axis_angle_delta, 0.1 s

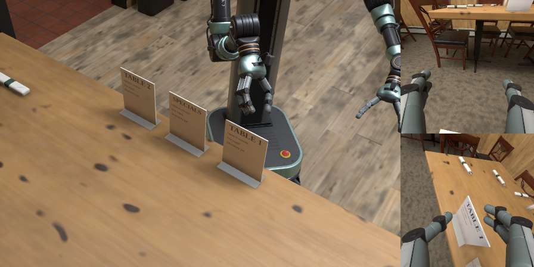R 636 -222 993, 77 4 -63, 37 -85 39, 57, tips 0 -36 145, 12 39 147, -12 38 147. L 451 308 713, 71 -53 -47, -61 -79 -5, 126, tips 0 75 145, 12 -74 147, -12 -74 147. Camera 1600 -573 1858, -71 14 -69, 17 99 3

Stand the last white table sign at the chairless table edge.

right position: -1.2 1.2 1.8; rotation: 0.06 1.00 0.05 0.2; gripper: 8.9; thumb: 0.0 -1.8 0.0; index: 0.0 1.4 0.0; middle: 0.0 1.5 -0.1
left position: 0.0 0.0 0.0; rotation: 0.86 0.51 -0.09 0.1
